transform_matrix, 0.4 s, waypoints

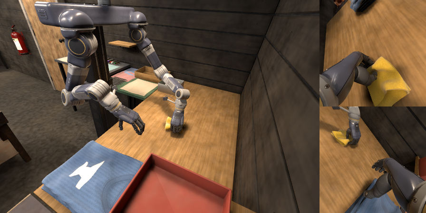R 332 -236 982, 0 0 -100, 90 43 0, 80, tips 15 -1 124, 21 94 125, 4 94 125, -13 95 122, -27 92 108. L 457 51 821, -4 26 -96, -16 95 27, 13, tips 17 -38 121, 21 -64 124, 4 -68 124, -13 -67 122, -27 -69 109. Base. Camera 674 -651 1469, -36 75 -55, 89 46 5
right matrix: -0.428 0.904 -0.002 0.332 0.904 0.428 0.000 -0.236 0.001 -0.002 -1.000 0.982; gripper: 0.080; thumb: 0.015 -0.001 0.124; index: 0.021 0.094 0.125; middle: 0.004 0.094 0.125; ring: -0.013 0.095 0.122; little: -0.027 0.092 0.108
left matrix: -0.987 -0.157 -0.044 0.457 -0.163 0.951 0.264 0.051 0.000 0.267 -0.964 0.821; gripper: 0.013; thumb: 0.017 -0.038 0.121; index: 0.021 -0.064 0.124; middle: 0.004 -0.068 0.124; ring: -0.013 -0.067 0.122; little: -0.027 -0.069 0.109
base: 0.000 0.000 0.000

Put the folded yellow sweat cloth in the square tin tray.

right middle: 0.004 0.095 0.125; little: -0.028 0.095 0.107
left matrix: -0.987 -0.148 -0.054 0.456 -0.158 0.930 0.332 0.056 0.001 0.337 -0.942 0.820; gripper: 0.000; thumb: 0.017 -0.047 0.118; index: 0.021 -0.056 0.123; middle: 0.004 -0.062 0.123; ring: -0.013 -0.062 0.122; little: -0.028 -0.063 0.109
